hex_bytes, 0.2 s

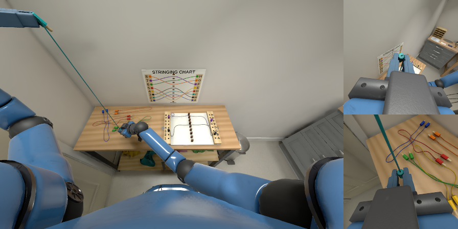R -339 677 382, -77 58 27, 33 0 94, 15. L -369 88 379, 80 21 57, 58 0 -82, 14. Base. Camera 1597, 0 80 60, 100 0 0

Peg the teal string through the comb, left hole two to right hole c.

8358846DB7C081B839FFF72C81389C8277C47ECFFF800800800
